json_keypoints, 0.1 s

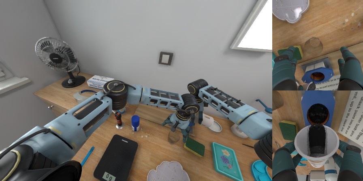R 593 -178 131, 0 -31 -95, 100 0 0, 68, tips 19 -44 131, 19 41 131, -19 39 131, -19 -42 131. L 462 -69 110, 0 0 -100, 38 93 0, 112, tips 19 66 131, 19 -66 131, -19 -66 131, -19 66 131. Base. Head 23 39. Camera 134 32 618, 71 30 -63, 39 -92 0
{"right": {"points": [593.7, -141.2, 245.0, 549.0, -178.5, 131.1, 637.4, -178.4, 130.8], "thumb": [18.6, -43.6, 131.2], "index": [18.6, 40.9, 131.0], "middle": [-18.6, 39.3, 131.2], "ring": [-18.6, -41.9, 131.4]}, "left": {"points": [462.1, -69.0, 229.6, 487.0, -8.1, 109.6, 437.4, -130.1, 109.7], "thumb": [18.7, 66.2, 131.0], "index": [18.6, -65.7, 131.0], "middle": [-18.6, -65.9, 131.0], "ring": [-18.6, 65.9, 131.0]}, "base": [0.0, 0.0, 0.000], "head": [0.400, 0.681]}

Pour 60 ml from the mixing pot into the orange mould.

{"right": {"points": [593.8, -140.3, 245.3, 556.4, -178.4, 131.6, 629.9, -178.3, 131.2], "thumb": [18.6, -32.7, 131.0], "index": [18.6, 22.2, 128.9], "middle": [-18.6, 20.2, 129.0], "ring": [-18.6, -21.0, 129.0]}, "left": {"points": [462.1, -68.9, 229.6, 486.9, -8.0, 109.6, 437.4, -130.0, 109.7], "thumb": [18.7, 66.2, 131.6], "index": [18.6, -66.2, 131.2], "middle": [-18.6, -66.0, 131.2], "ring": [-18.6, 65.9, 131.2]}, "head": [0.399, 0.681]}
